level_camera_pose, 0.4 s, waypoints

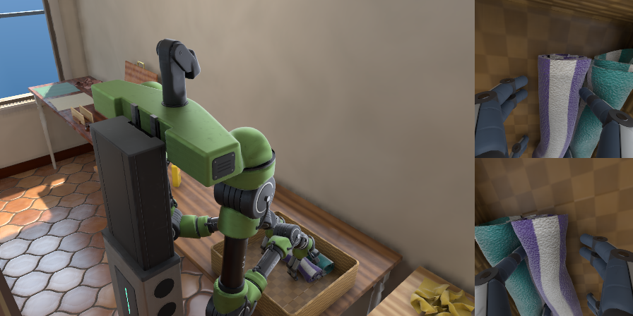R 263 1087 1106, 11 99 7, -83 14 -54, 80, tips 0 -49 145, 12 48 147, -12 48 147. L 168 1087 1218, 10 99 9, 73 -13 67, 80, tips 0 49 145, 12 -48 146, -12 -49 146. Base. Camera 1920, 0 48 88, 100 -1 0
R566772526511599507417514446080t500500500i500500500m500500500 L542772554510599509573487567080t500500500i500500500m500500500 B500500500

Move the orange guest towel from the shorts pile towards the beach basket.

R564771525509599506416511446079i500499500m500499500 L540771553508599507573489567079m500501500
